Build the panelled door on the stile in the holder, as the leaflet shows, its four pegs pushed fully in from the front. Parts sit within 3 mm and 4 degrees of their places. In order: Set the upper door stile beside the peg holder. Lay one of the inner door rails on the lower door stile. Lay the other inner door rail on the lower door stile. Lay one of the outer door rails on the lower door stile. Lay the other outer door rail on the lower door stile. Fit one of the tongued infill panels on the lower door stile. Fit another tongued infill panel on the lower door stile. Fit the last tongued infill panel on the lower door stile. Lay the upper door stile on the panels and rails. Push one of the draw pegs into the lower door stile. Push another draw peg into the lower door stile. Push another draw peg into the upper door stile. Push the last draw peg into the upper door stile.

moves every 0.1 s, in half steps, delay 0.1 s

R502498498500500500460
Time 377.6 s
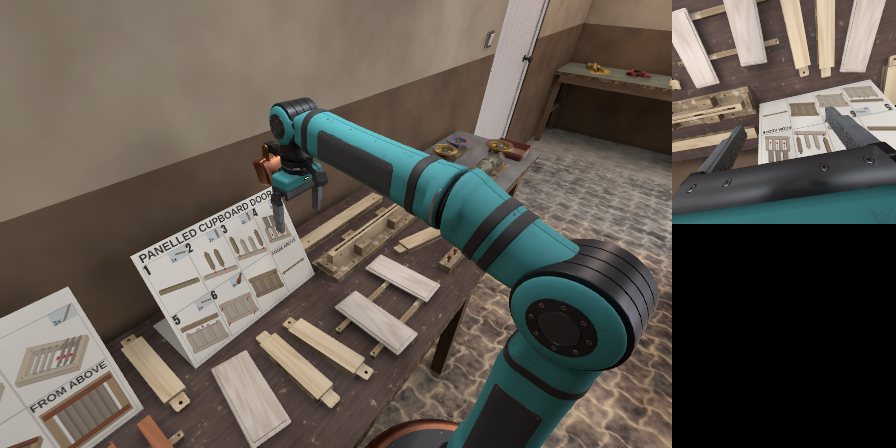C535 R481621425500600500437500422110

R506502506500496500460
R514510516500492498466
R530526540500482496500
R547544567502470492500
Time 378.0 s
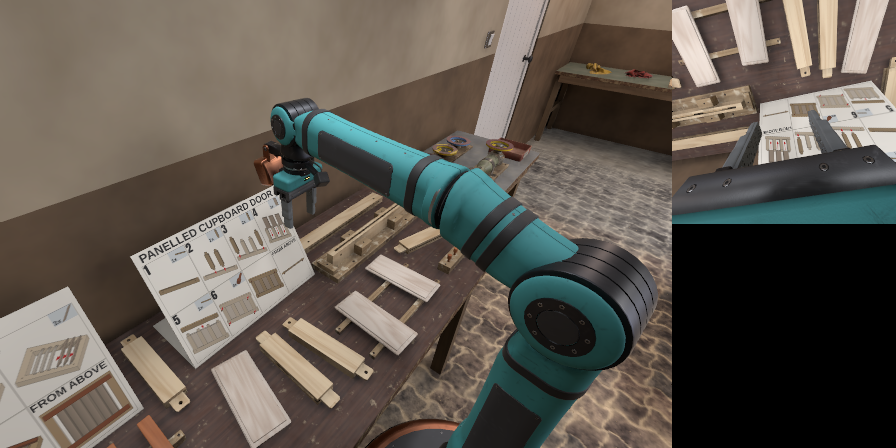C535 R483622427501600500440501420066

R567562593502458488500
R581574613502448486500
R586584627502442484500
R586588635502436482500
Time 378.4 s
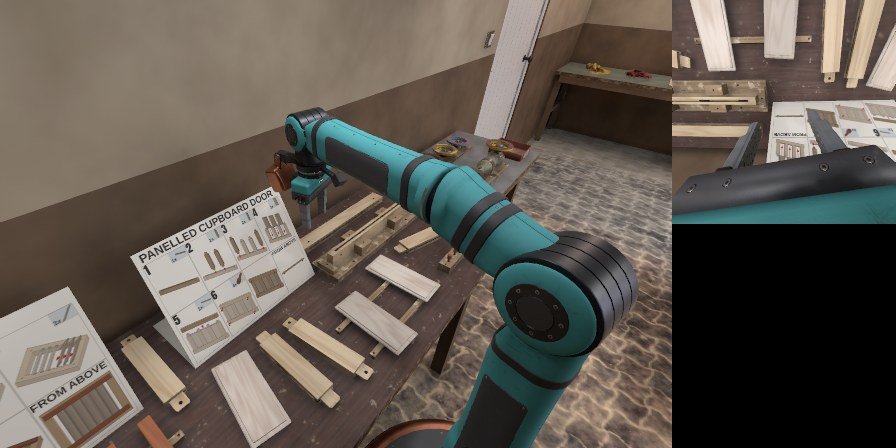C535 R491631440506600501457504410066

R582590641502434480500
R576590645502430480500
R564592649502428480500
R552592653504424478500
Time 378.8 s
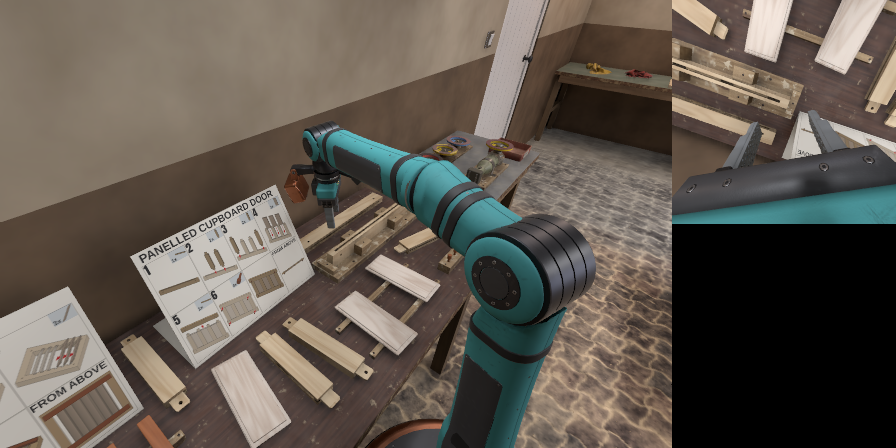C535 R503644461514599505490507401066

R532592656504420478500
R510590660504416476500
R490586654504412476500
R474578642504408474500
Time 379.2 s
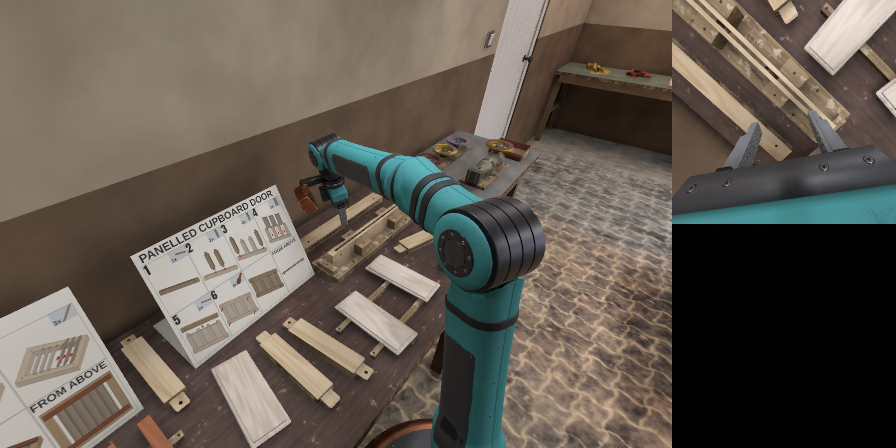C535 R508660488521597515537506407066

R466574626504414476500
R463572614504424480500
R467578598504446486500
R473582582502468492500
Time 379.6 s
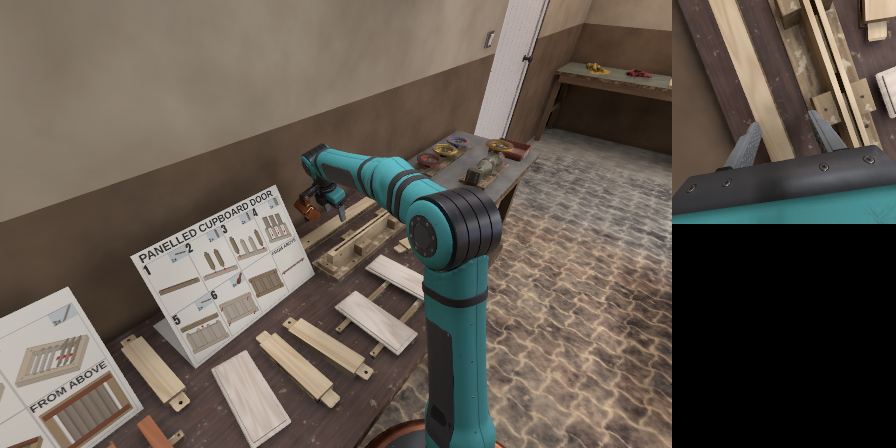C535 R504670504524594524569501428066

R483574558
R492560534502494498500
R498540516
hold
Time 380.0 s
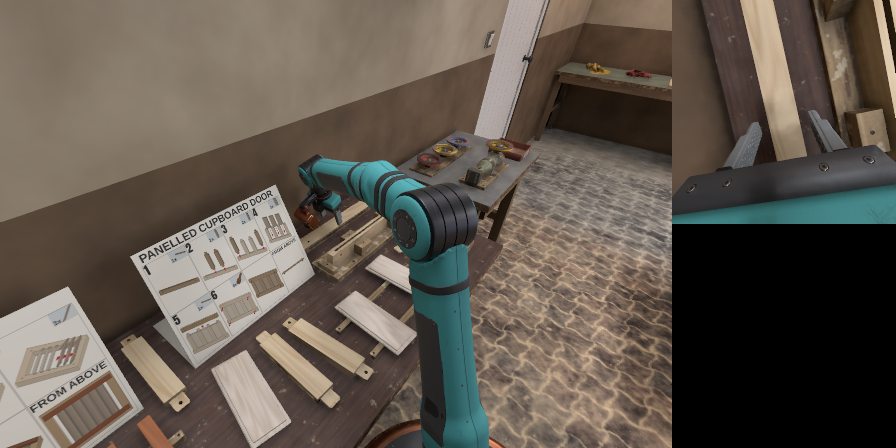C535 R501682513524593527576500435066

hold
hold
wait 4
R502494496
hold
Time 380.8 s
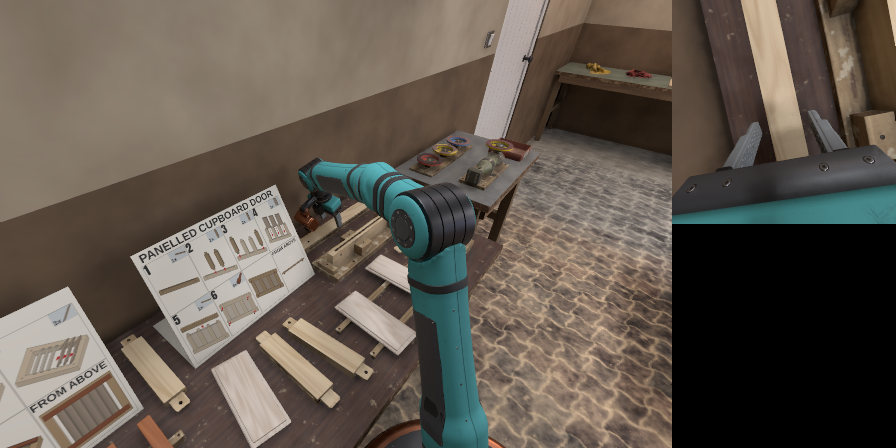C535 R501684514524593528576500435066

hold
hold
R500496498
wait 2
R500506498
R500518500
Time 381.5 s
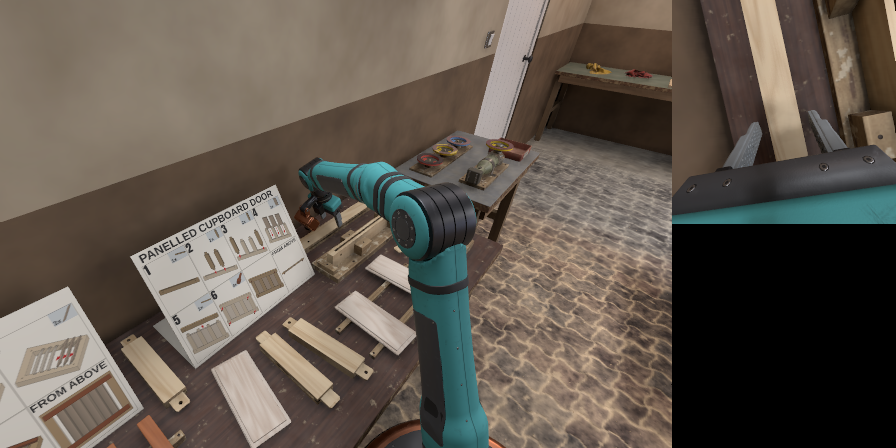C535 R501683514524593528576500435066

R502534504
R504542506
R504540504
R504530502
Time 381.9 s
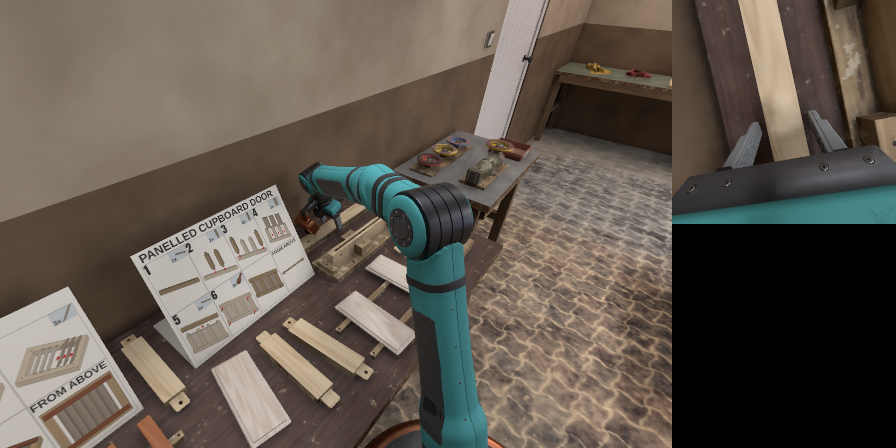C535 R502688515524593528576500435066

R502518500
hold
hold
hold
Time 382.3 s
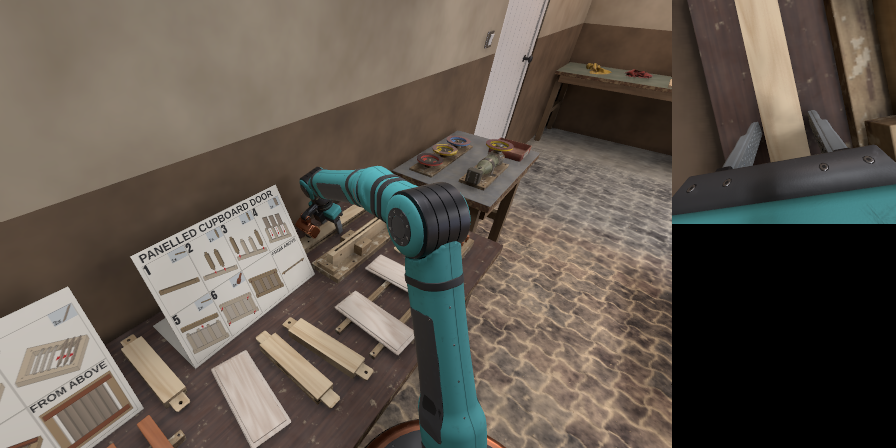C535 R502692515524593528576500435066

R502498498500500500472
hold
hold
R500498498
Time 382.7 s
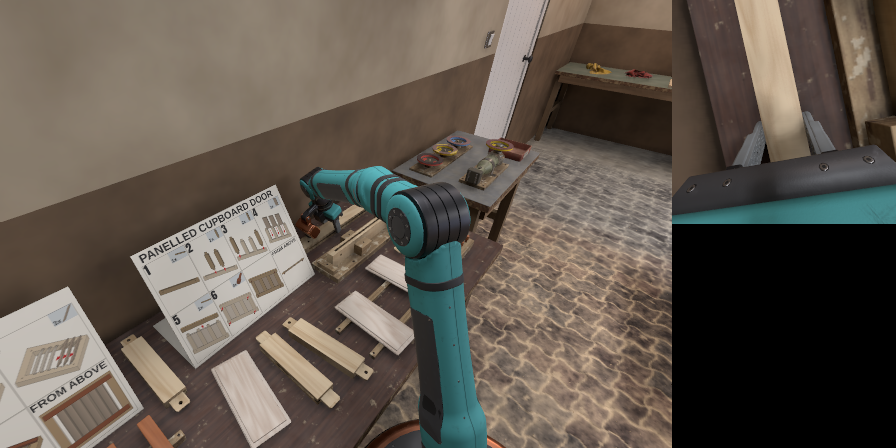C535 R502692515524593528576500435050

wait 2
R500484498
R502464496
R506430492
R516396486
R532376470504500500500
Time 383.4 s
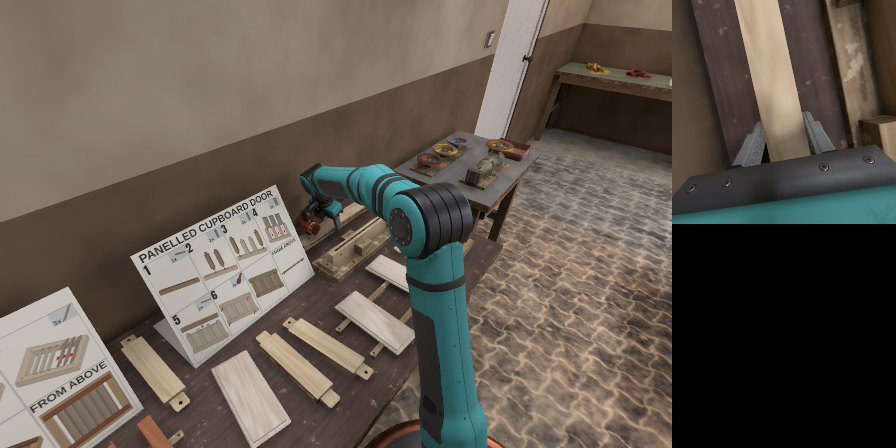C535 R502687515523593527576500435050

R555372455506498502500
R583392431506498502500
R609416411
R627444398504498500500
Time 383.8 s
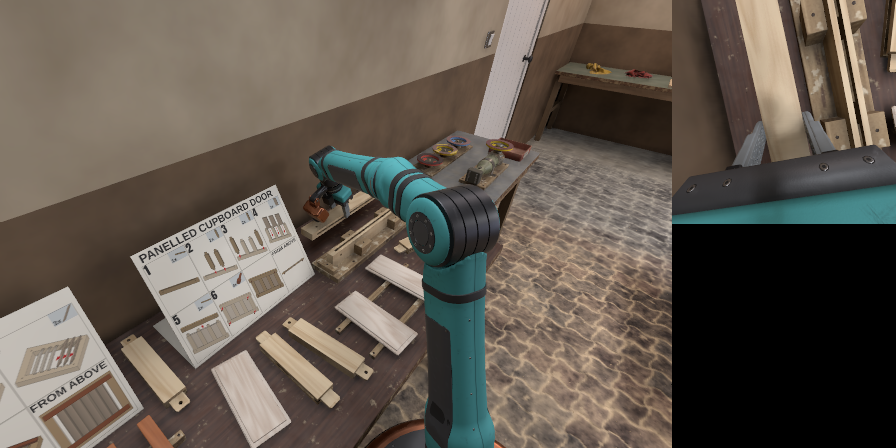C535 R511670508522593529577502436045

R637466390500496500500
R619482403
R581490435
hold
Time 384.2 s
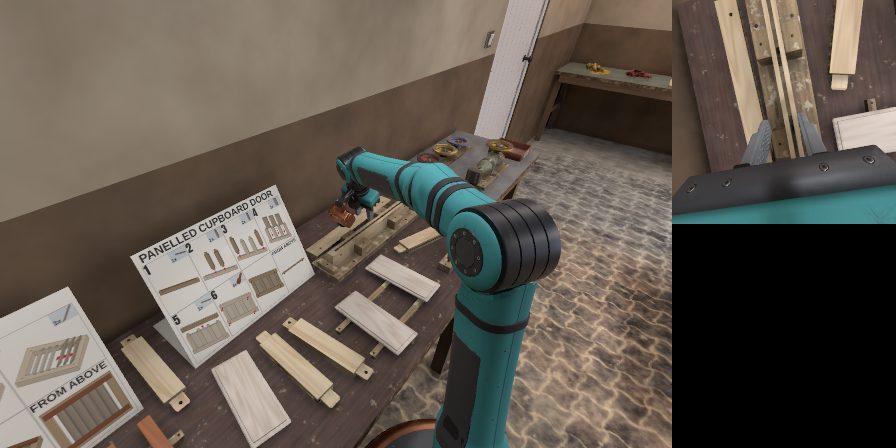C535 R530664493521593531578503437038

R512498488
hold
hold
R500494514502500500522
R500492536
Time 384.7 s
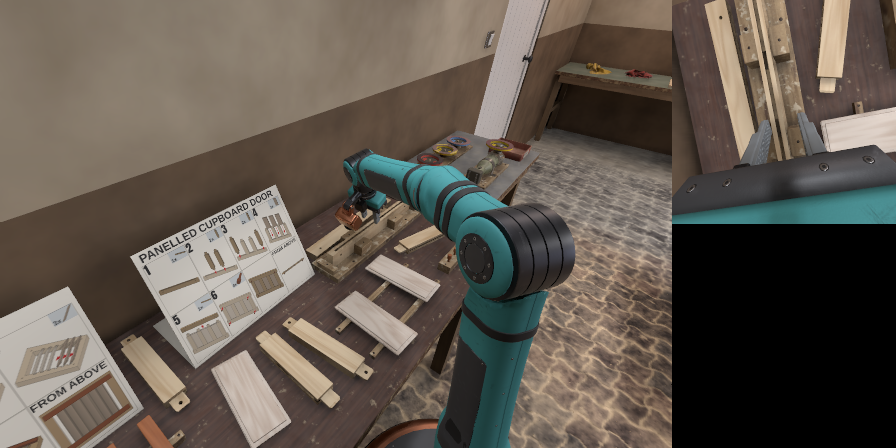C535 R533664491522593530578502437038

R497492574504502502500
R497492610
R496504644502504502500
R496520662498502500500
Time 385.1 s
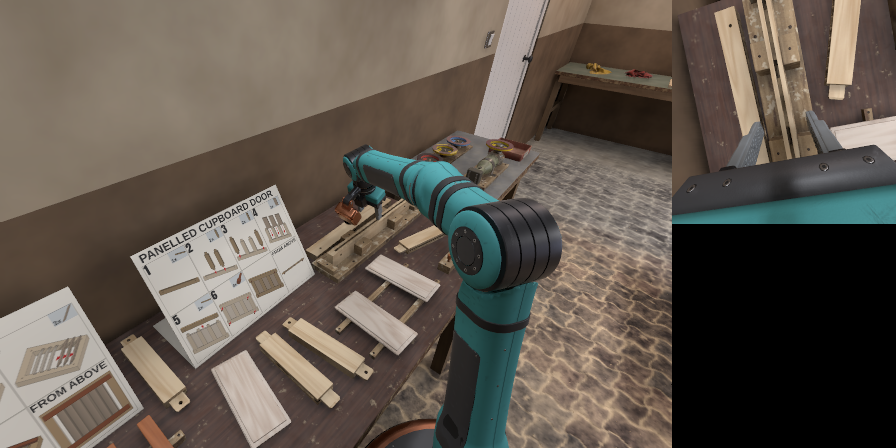C535 R533663499521593531578504437060

R496546662494500498500
R498568648490496498500
R503584618
R505590586
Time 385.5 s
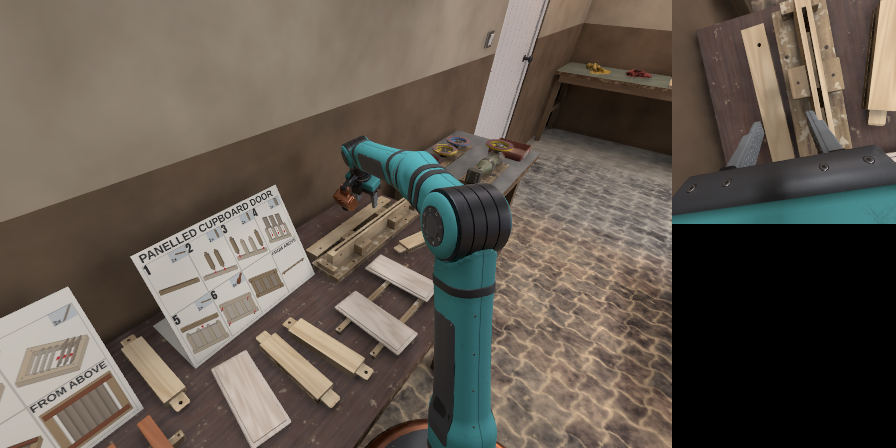C535 R532669523521593528577501436060

R505576550
R506556526
R504532510
R502516502
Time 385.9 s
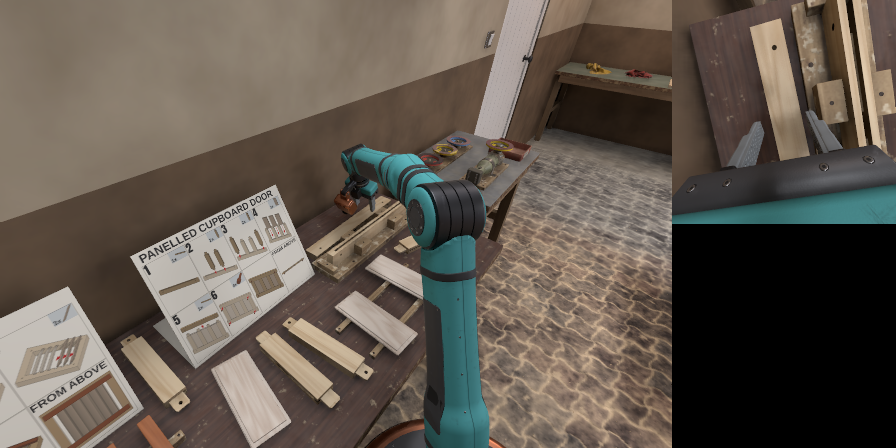C535 R533682535521594527578500437060

hold
hold
hold
R500496498
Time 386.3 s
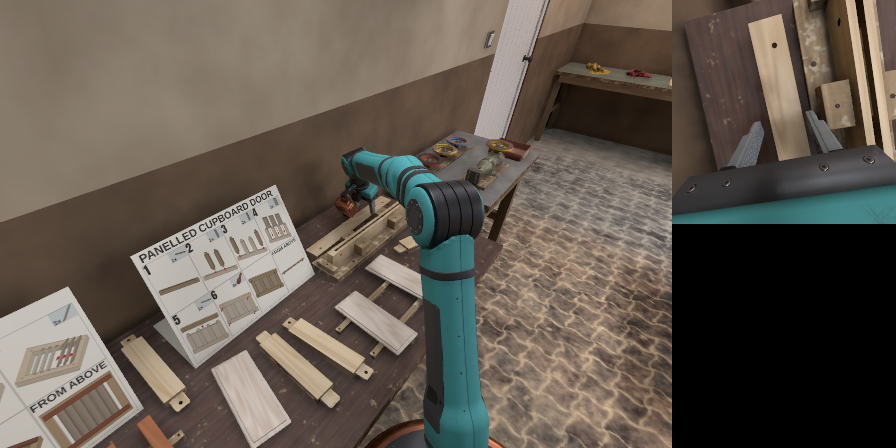C535 R533684535521594527578500437060

hold
R500500498
R502506500
R502510500
R502512502
R502512500
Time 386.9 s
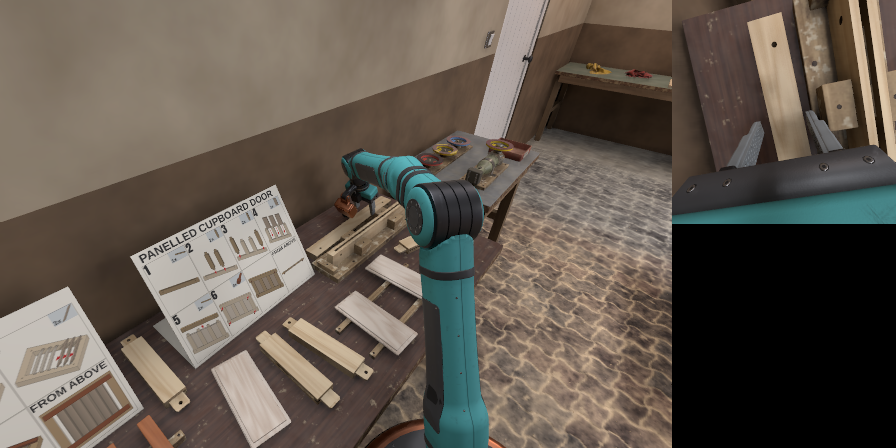C535 R533685535521594527578500437060

R502512500
R502512500
R502512500
R502512500
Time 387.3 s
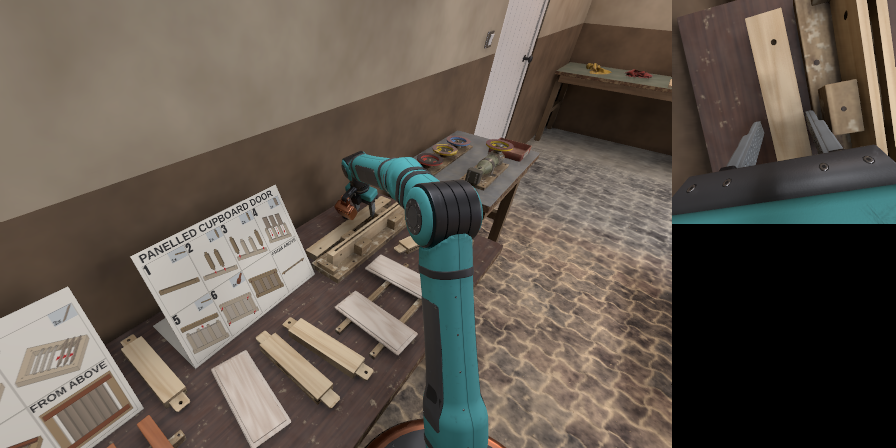C535 R533687536521594527578500437060

R502514500
R502514500
R502514500
R502512500
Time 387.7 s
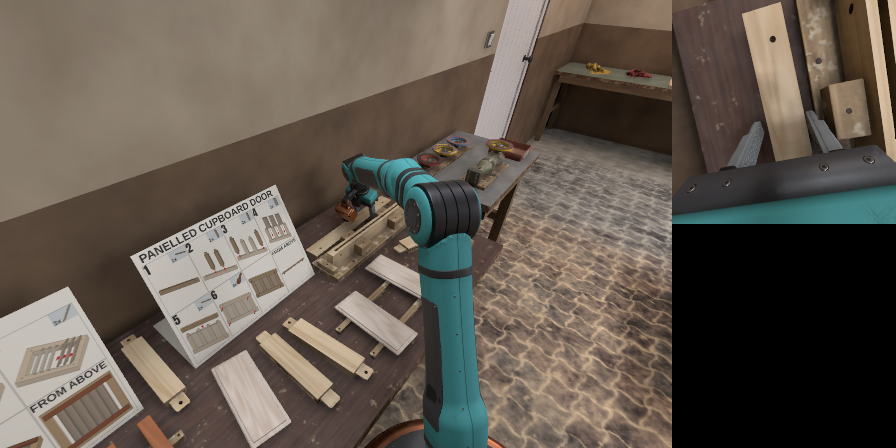C535 R534690536521594527578500437060

R502512500
R502508498
hold
hold
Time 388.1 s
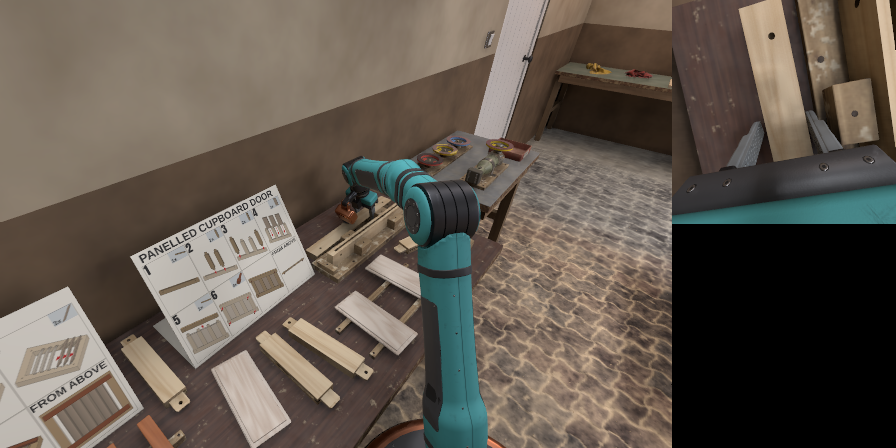C535 R534692536521594527578500437060

R500498498500500500478
hold
hold
hold
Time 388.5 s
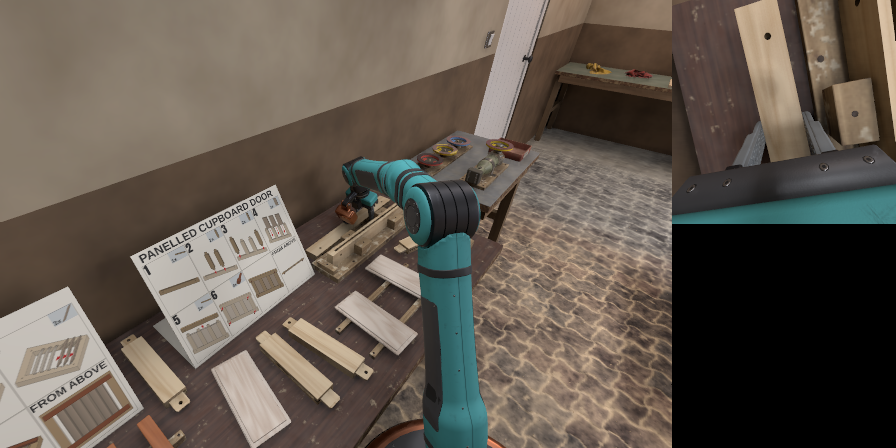C535 R534692536521594527578500438050

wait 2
R500482498
R500464498
R500428498
R502396494
R506378492502500502500
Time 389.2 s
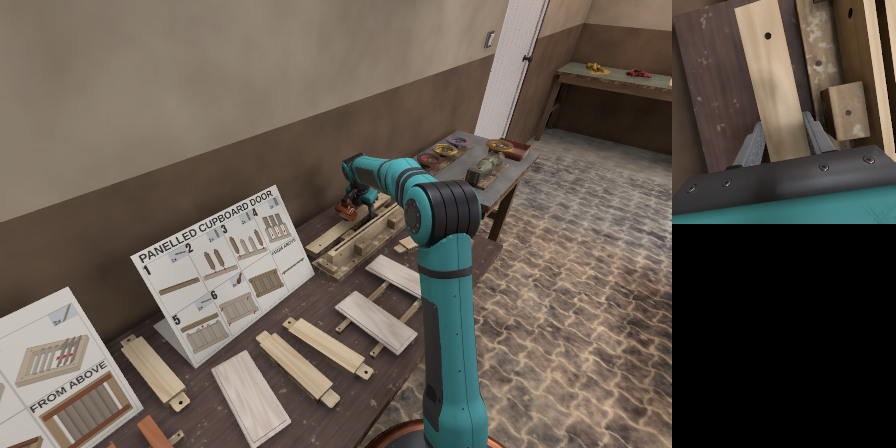C535 R534687536522594527578500438050

R514378484504498502500
R540396464504498502500
R571418441504498502500
R605440413
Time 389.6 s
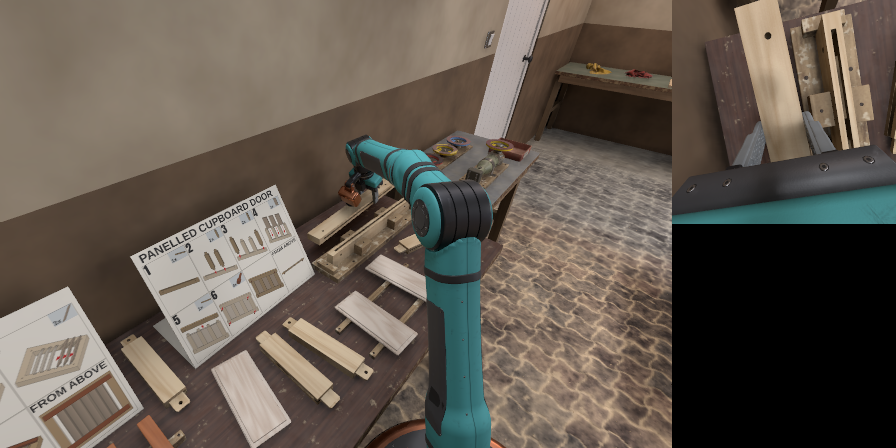C535 R537670534521593529579502438050

R627458398
R639472388
R643482384
R643490384498502500500
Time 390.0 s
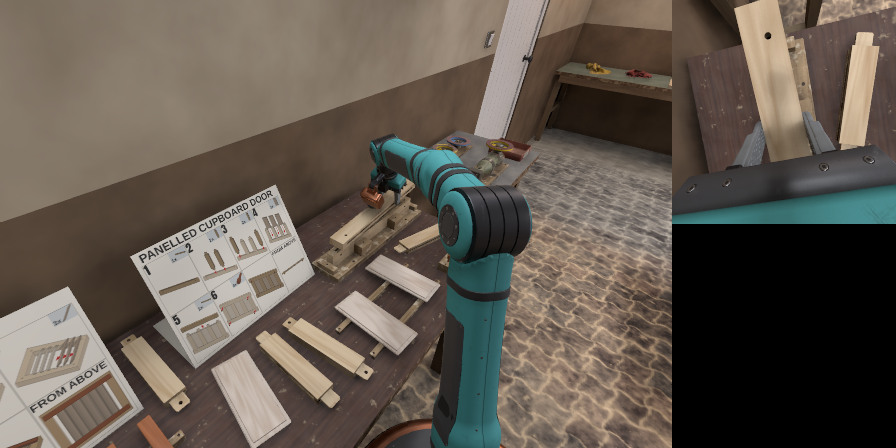C535 R555664520520593530579503439050

R645494382498504500500
R645496382498506500500
R647496382498506500500
R647498382498508500500
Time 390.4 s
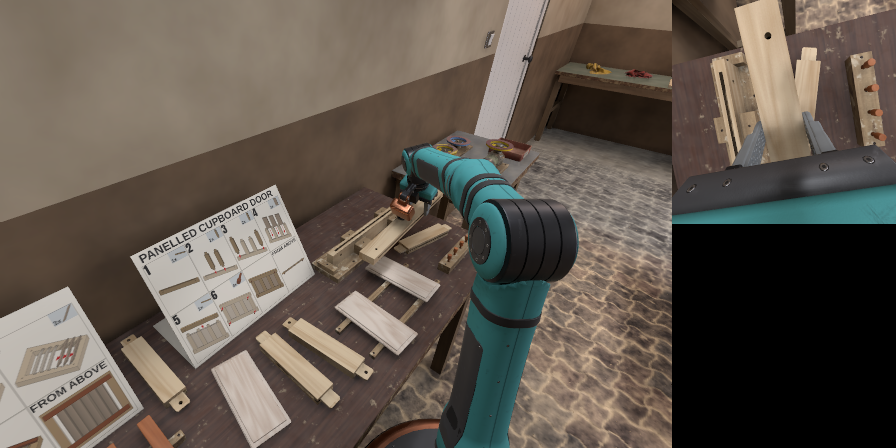C535 R580664500521593530578503438050

R647502384500508500500
R645508384500510498500
R643516386500510498500
R631528396496508498500
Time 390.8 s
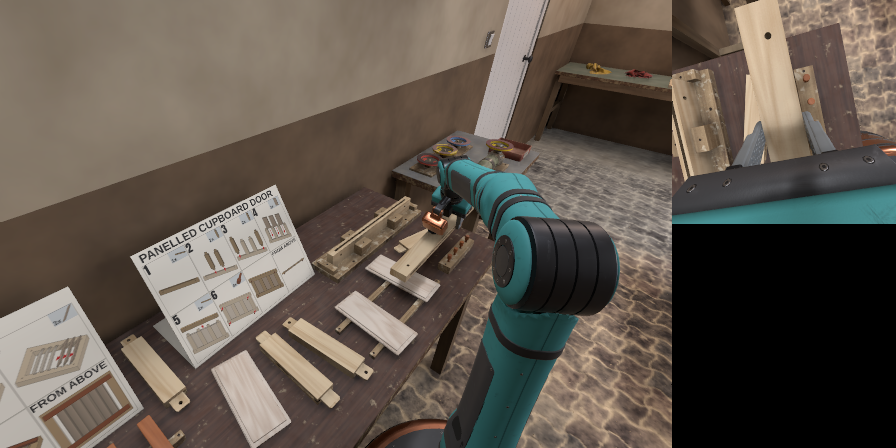C535 R599665485522593530576503435050

R613546409494506500500
R585576433492500500500
R559602455492496500500
R534614474
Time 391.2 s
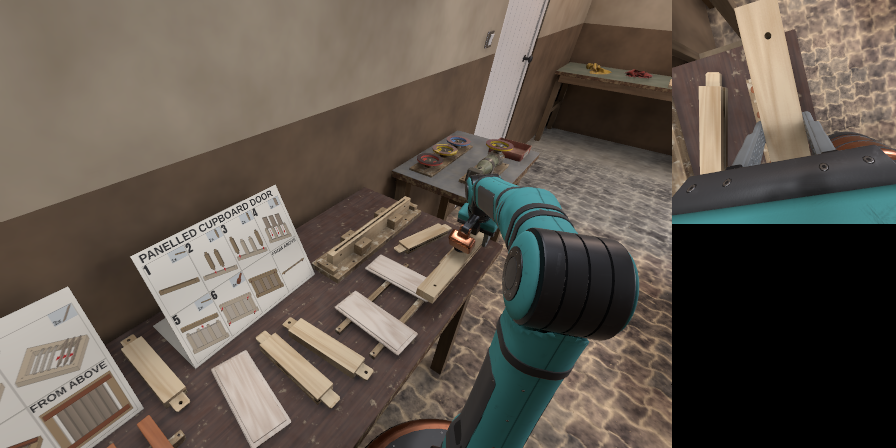C535 R616673472523593528575501434050

R516608486
R506582492498498502500
R500556494
R500532496
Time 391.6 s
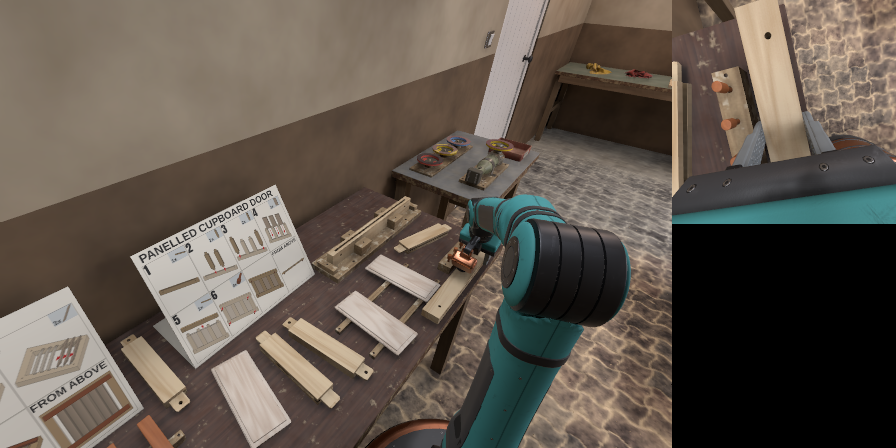C535 R619689470523594526576500435050

R500516496498500502510
hold
R500502498500500500500
hold
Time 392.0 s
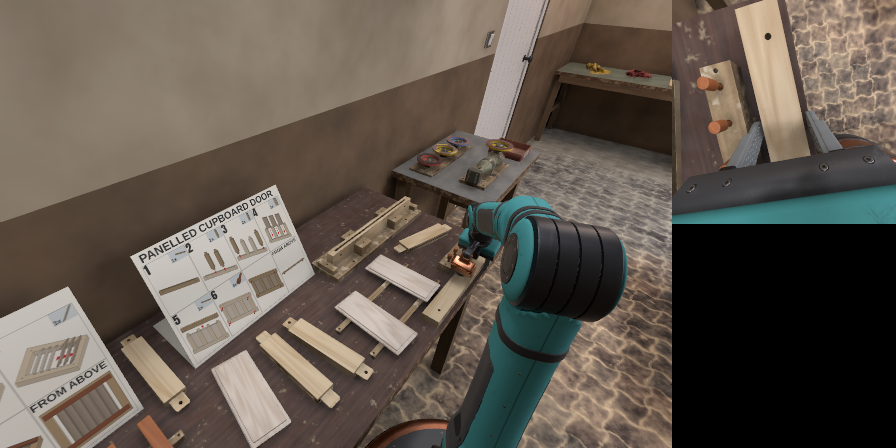C535 R619692470522594526576500435060

hold
hold
R498484496
R496468494
R494440490
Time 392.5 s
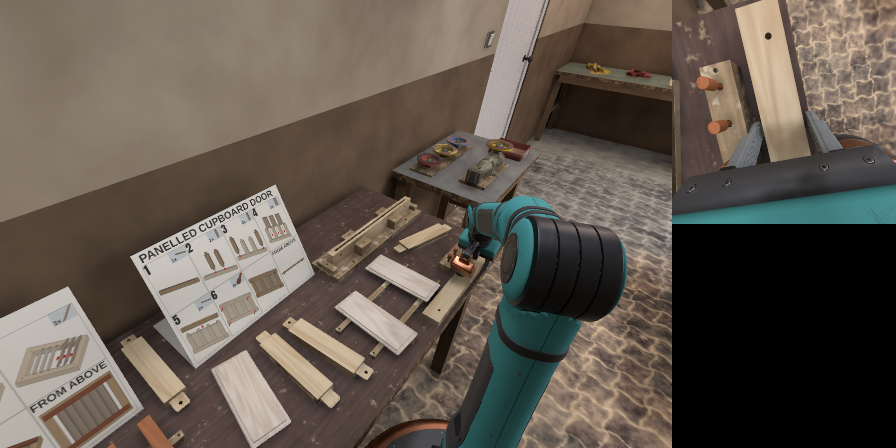C535 R619692470522594526576500435060

R492418488500500500506
R492406488
R490408494500502500500
R476426512500506500500
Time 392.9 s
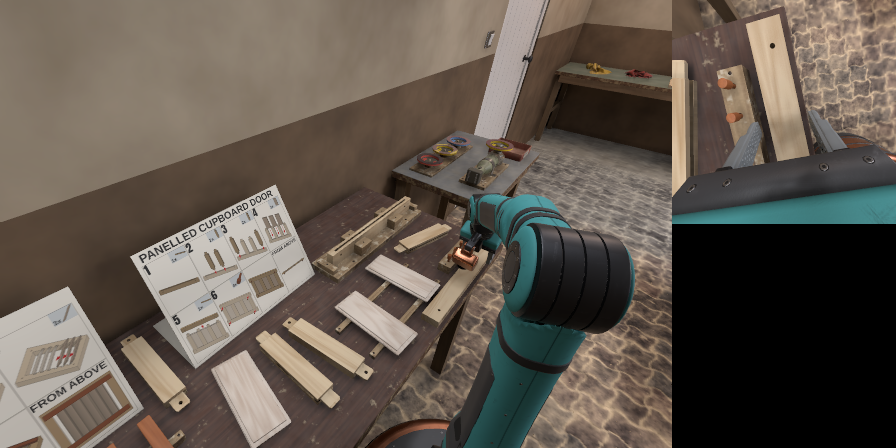C535 R618682469522594526576500435066

R456446533500510500500
R425468561500516500500
R401482583500520500500
R383494597500524500500
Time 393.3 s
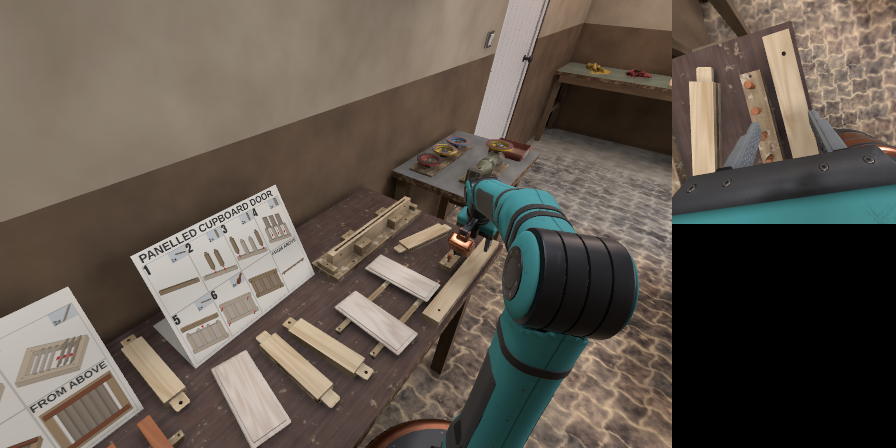C535 R613673472523594525573500432066

R375502603500526500500
R379514603502528500500
R387524599502528500500
R409540583502522500500
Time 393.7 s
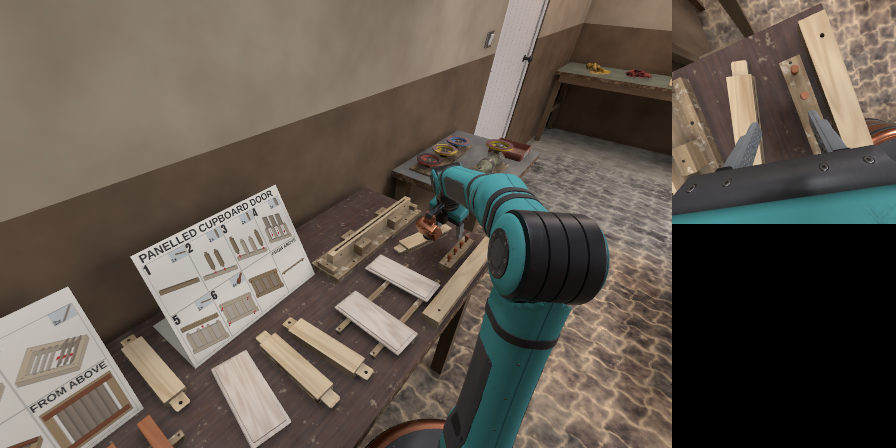C535 R595673488527594521564499423066

R433552565
R461552542
R482542522
R494526510
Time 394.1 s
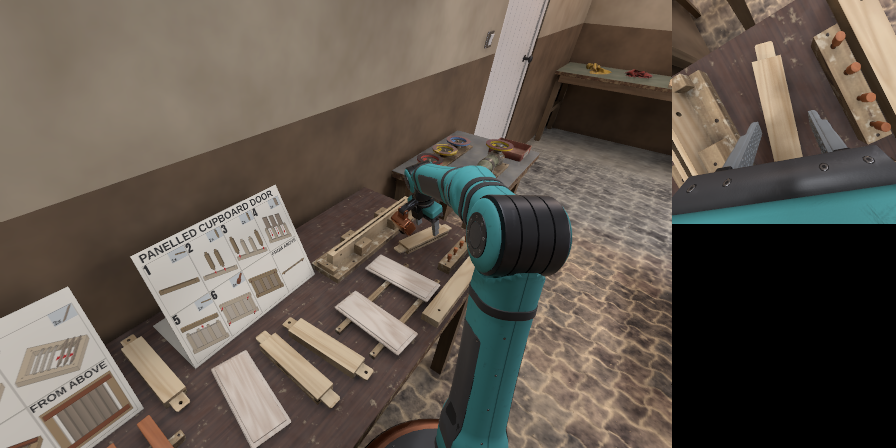C535 R582681500529594519556499417066

hold
hold
hold
hold
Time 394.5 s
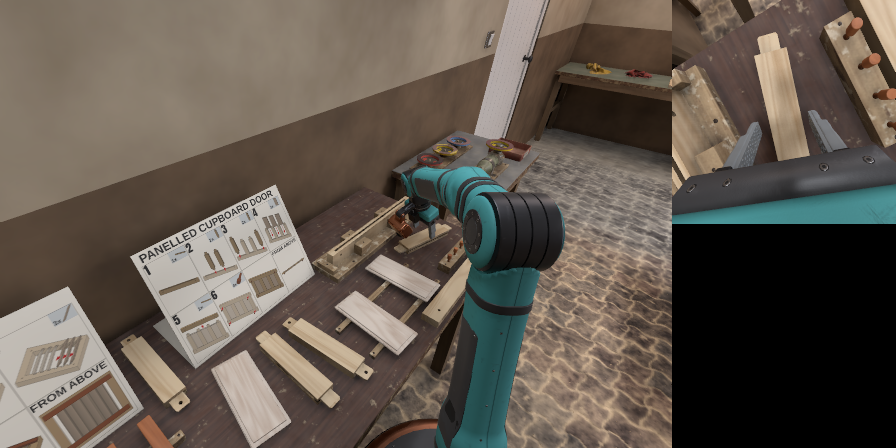C535 R582683501529594519556500417066

R502508498
R504518500
R506534502
R508542502
R506542502
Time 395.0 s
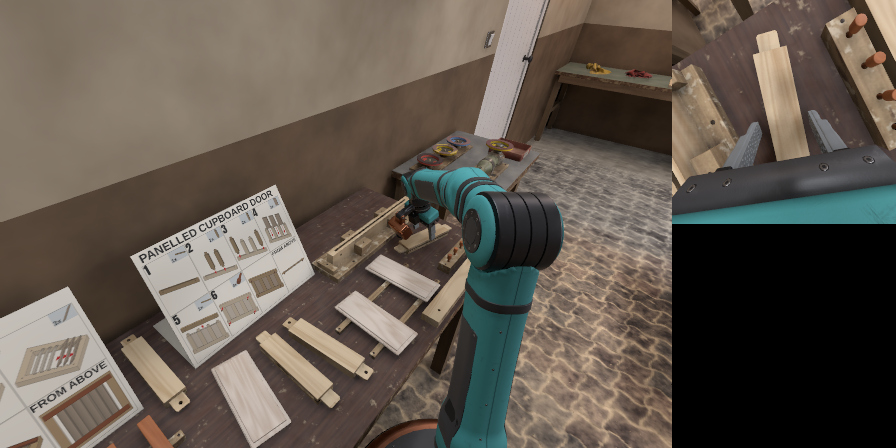C535 R582686501529594519556500417066

R506532500
R502518500
R502508498
hold
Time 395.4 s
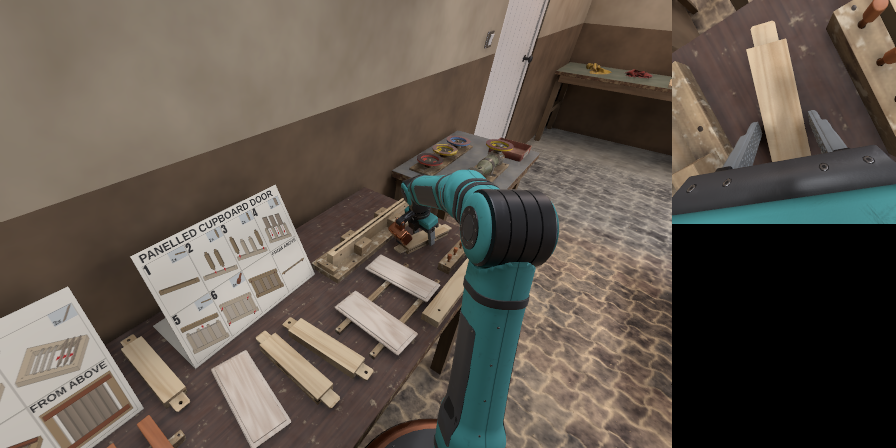C535 R583692502529594519556500417066

hold
R500498498500498500472
hold
hold
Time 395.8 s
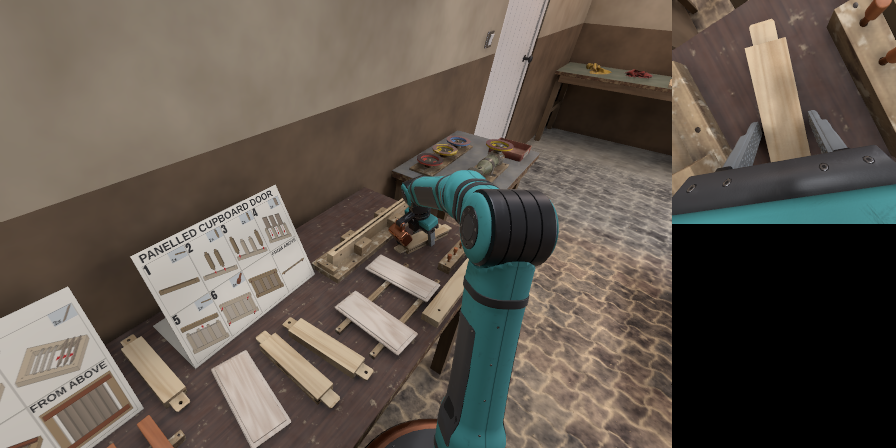C535 R583692502529594519556500417058

R500498498
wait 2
R500484498
R500468498
R494434500
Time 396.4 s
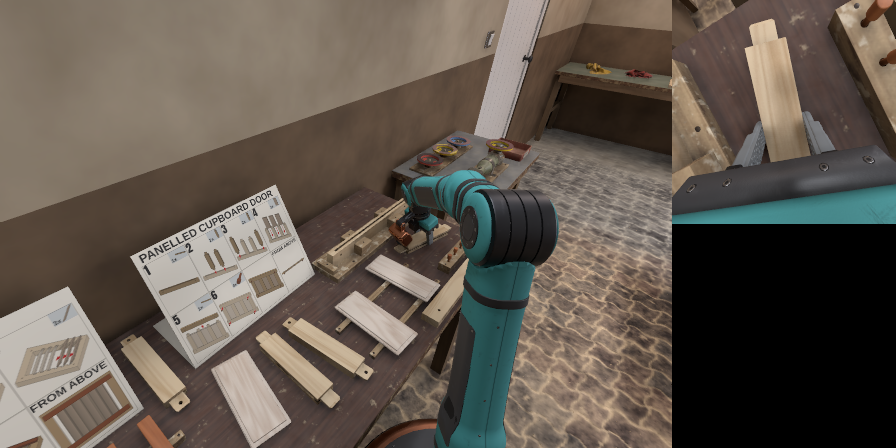C535 R583691502529594519557500418050

R486408502500502504500
R472396506502512518500
R460400508502522534500
R446406511503534554500
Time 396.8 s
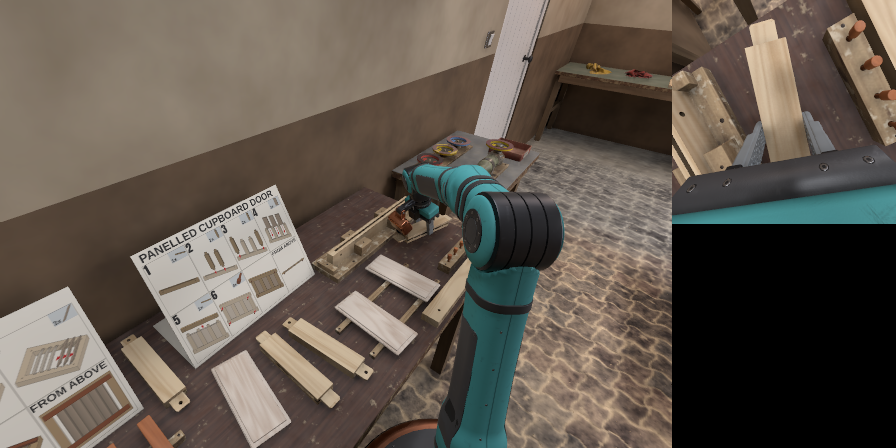C535 R581680502525595519555502416050

R434404515503542568500
R428404517505546578500
R428406519505548582500
R432412519505550584500
